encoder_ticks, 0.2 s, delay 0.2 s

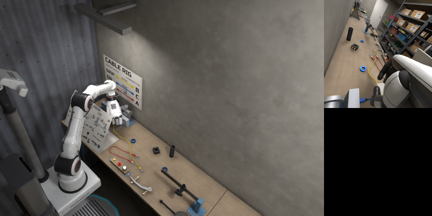R joints -30 38 82 -64 120 119, 561 151 97, 4 -15 -99, -54 -84 10, 11, tips 24 43 155, 25 89 157, 9 62 105, -14 57 94, -30 55 85. Torso joints 528. Base. Camera -222 -851 1439, 58 46 -68, 67 -74 8
1711,2483,2978,1319,3408,3398,11,24,43,155,25,89,157,9,62,105,-14,57,94,-30,55,85,528,0,0,2048

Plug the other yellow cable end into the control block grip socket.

1863,2459,3041,1376,3426,3492,11,24,43,154,25,89,156,9,62,105,-14,57,94,-30,56,84,528,0,0,2048
